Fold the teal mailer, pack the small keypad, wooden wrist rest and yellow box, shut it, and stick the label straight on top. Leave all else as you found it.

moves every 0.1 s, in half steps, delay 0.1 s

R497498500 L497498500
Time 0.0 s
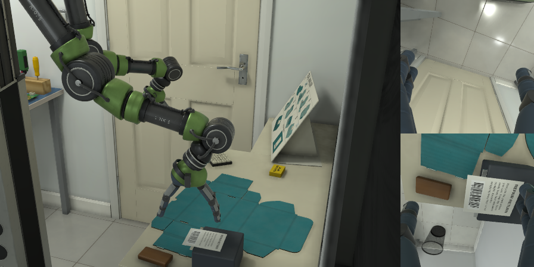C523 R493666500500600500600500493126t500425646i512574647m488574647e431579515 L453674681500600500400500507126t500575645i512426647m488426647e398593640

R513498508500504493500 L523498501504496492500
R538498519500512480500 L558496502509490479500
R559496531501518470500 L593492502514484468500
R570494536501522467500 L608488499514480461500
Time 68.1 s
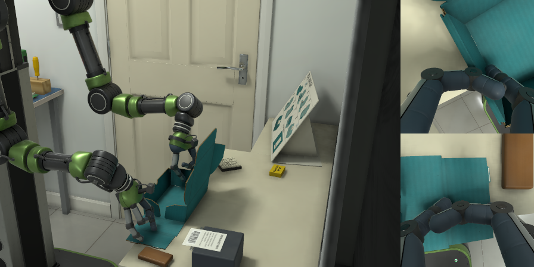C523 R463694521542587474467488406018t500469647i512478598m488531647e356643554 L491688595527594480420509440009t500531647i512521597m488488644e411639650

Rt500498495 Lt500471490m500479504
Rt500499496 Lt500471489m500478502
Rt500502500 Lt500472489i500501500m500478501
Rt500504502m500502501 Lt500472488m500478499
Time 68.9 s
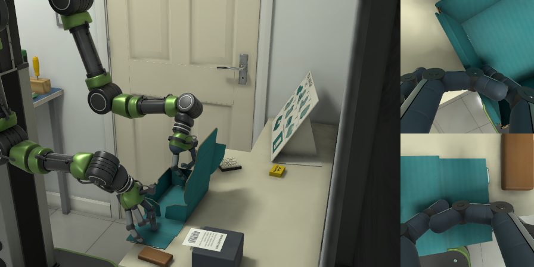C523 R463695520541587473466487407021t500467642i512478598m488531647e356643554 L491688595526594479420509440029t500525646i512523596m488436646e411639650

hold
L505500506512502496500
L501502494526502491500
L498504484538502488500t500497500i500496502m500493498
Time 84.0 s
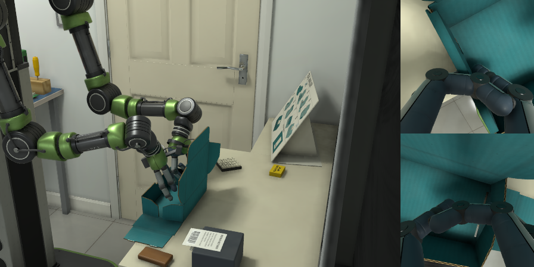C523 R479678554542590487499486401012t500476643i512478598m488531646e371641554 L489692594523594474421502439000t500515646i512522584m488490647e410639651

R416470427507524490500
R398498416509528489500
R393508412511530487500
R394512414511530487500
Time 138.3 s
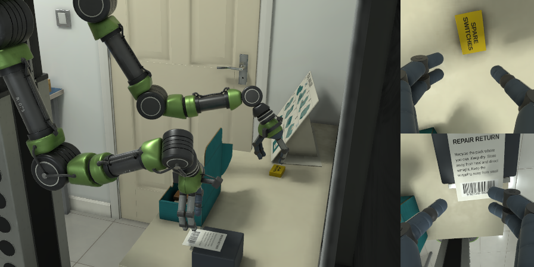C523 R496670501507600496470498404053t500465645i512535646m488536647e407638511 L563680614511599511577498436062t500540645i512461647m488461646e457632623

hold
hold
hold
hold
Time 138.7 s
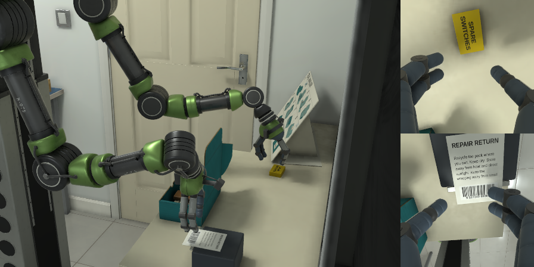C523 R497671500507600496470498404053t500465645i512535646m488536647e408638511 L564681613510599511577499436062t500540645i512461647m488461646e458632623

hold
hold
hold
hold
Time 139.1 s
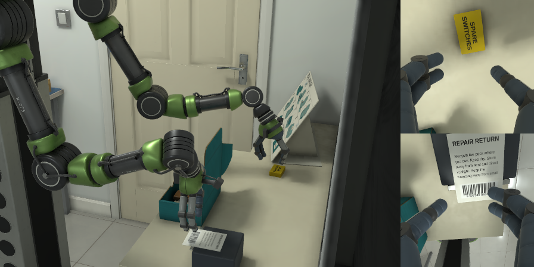C523 R496671501507600496470498404053t500465645i512535646m488536647e408638511 L564681614511599511577499436062t500540645i512461647m488461646e458632623

L513502515500484500500
L529506531501470502500
L542508544503458500500
L542508544503458500500
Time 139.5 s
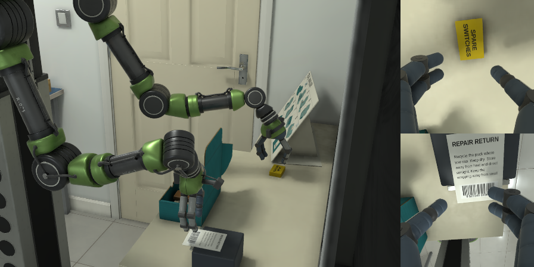C523 R496671501507600496470498404053t500465645i512535646m488536647e408638511 L567682617509599512583500445062t500540645i512461647m488461646e460631623

L529504531502468499500
L513500515
hold
hold
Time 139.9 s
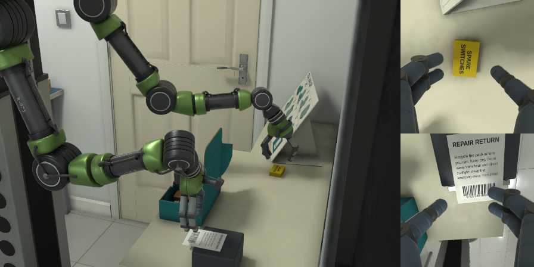C523 R496671501507600496470498404053t500465645i512535646m488536647e408638511 L572683622506599514592500460062t500540645i512461647m488461646e465628623

L497498500
hold
L499512498m500499500
L498536497
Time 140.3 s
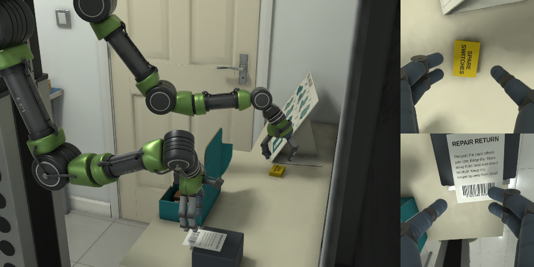C523 R496671501507600496470498404053t500465645i512535646m488536647e408638511 L572683622507599514592500460062t500540645i512461647m488461646e465628623

L495552496500502500500
L495554496
L496546498
L497538500
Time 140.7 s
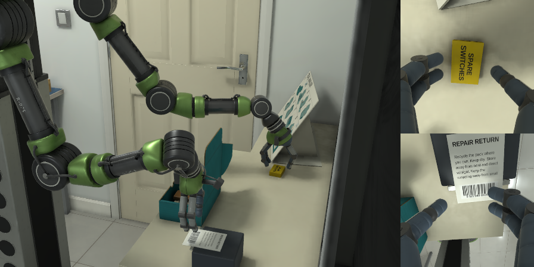C523 R496671501507600496470498404053t500465645i512535646m488536647e408638511 L571691621506599514591500459062t500540645i512461647m488461646e465628623

L497526500
L497514500
hold
hold
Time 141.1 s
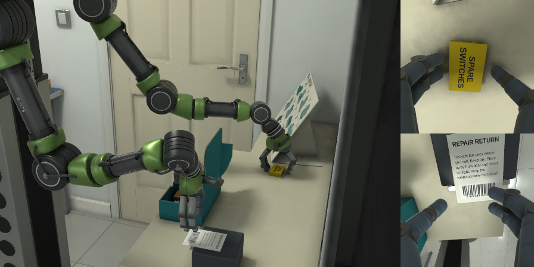C523 R496671501507600496470498404053t500465645i512535646m488536647e408638511 L571696621506599514591500459062t500540645i512461647m488461646e466627623

hold
Lt500495500i500505500m500505500
hold
Lt500495500i500505500
Lt500495500i500505500m500505500
Lt500495500i500505500m500505500
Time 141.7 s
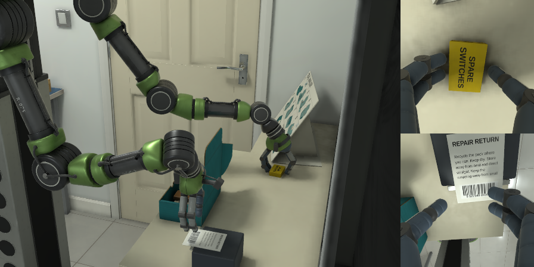C523 R496671501507600496470498404053t500465645i512535646m488536647e408638511 L571696621506599514591500459054t500536646i512466647m488464646e466627623

Lt500495500i500505500m500505500
Lt500495500i500505500m500505500
Lt500495500i500505500m500505500
Lt500499500i500501500m500505500
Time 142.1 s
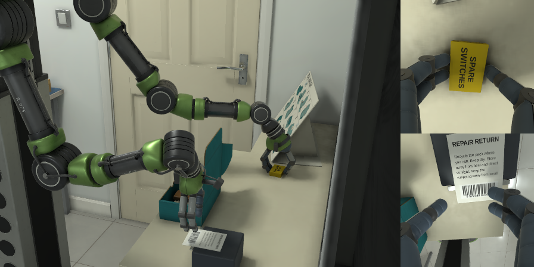C523 R496671501507600496470498404053t500465645i512535646m488536647e408638511 L571696621507599514591500459043t500530646i512471647m488469646e466627623

Lt500499499i500501499m500500501
Lt500497499i500503499m500501500
hold
Li500502500
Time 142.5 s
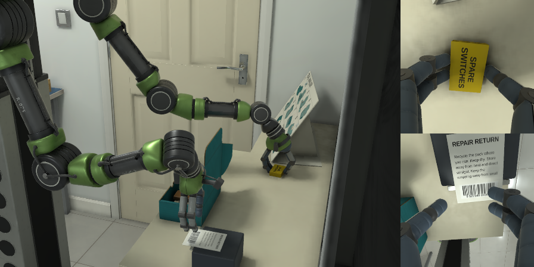C523 R496671501507600496470498404053t500465645i512535646m488536647e408638511 L571696621507599514591500459041t500530645i512471647m488471647e466627623

hold
R491492491502502499500 L497484500
R481478477503504498500 L497456500
R479474471503504498500 L499428498
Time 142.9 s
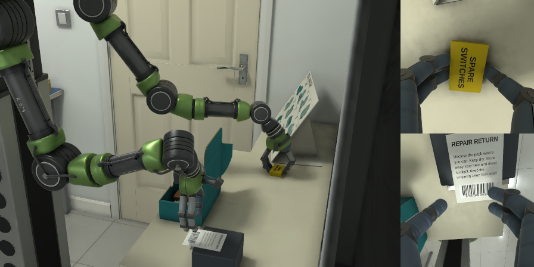C523 R496670500507600496470498405053t500465645i512535646m488536647e407638511 L571695621506599514591500459041t500529645i512471647m488471647e466627623

R485480479 L497412500
R490490490502502499500 L496414498
R496496498 L493420493500504500500
L484436482501510502500
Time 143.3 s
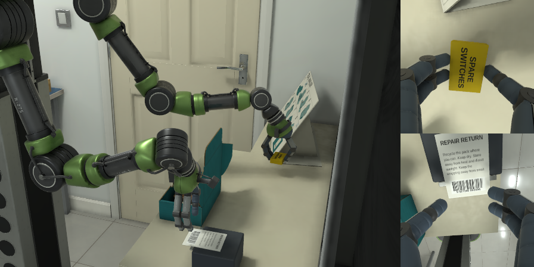C523 R493667497508600497468500405053t500465645i512535646m488536647e406639510 L571681621507599514591500459041t500529645i512471647m488471647e464628623

L471454467501518502500
L458474452500526500500
L447488440500530500500
L440498430498534501500
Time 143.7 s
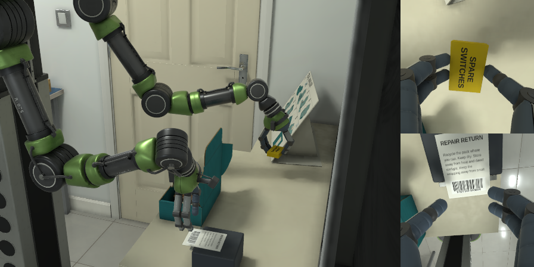C523 R494667497508600498468500405053t500465645i512535646m488536647e406639510 L566674615508599514586500449041t500529645i512471647m488471647e462630622

L436500425498536501500
L447500437498530501500
L468500462500518500500
hold
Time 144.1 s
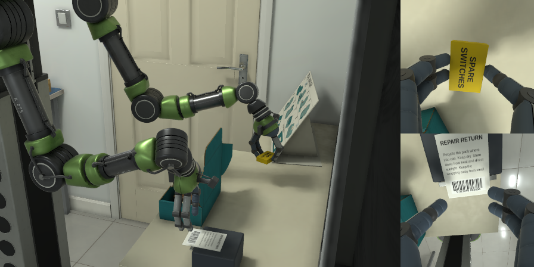C523 R494667497508600498468500405053t500465645i512535646m488536647e406639510 L557674603510599512575500434041t500529645i512471647m488471647e454634620

hold
hold
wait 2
B497502500
B488509501
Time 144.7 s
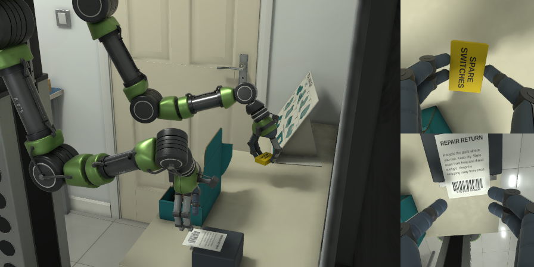C523 R494667497508600498468500405053t500465645i512535646m488536647e406639510 L556674602511599512574500432041t500529645i512471647m488471647e453634619

B475518502
B463526503
L491494511 B456531503
B455533503
